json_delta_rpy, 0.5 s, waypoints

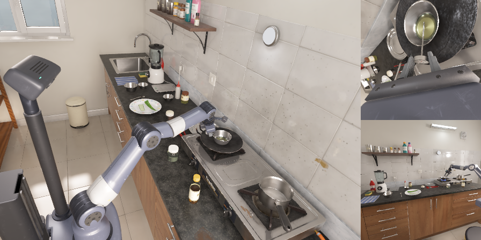R 732 240 211, 40 34 -85, -14 -90 -42, 37. Base. Camera 115 -659 931, 37 77 -53, 92 -39 8

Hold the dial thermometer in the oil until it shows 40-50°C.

{"arm": {"position": {"x": -0.4, "y": 0.2, "z": 0.5}, "rotation": {"roll": 0.0, "pitch": 0.1, "yaw": 0.0}, "grip": 0.25}, "base": {"forward": 0.0, "left": -0.3, "turn_left": 0.0}}
